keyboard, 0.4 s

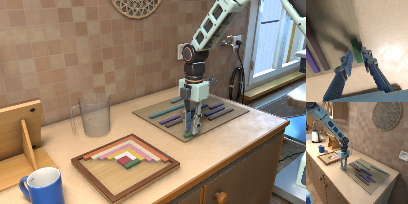R 139 471 870, 0 100 0, 63 0 -78, 26. Base. Camera 513, -1 39 92, 100 1 0

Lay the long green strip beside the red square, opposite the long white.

> d1 f9
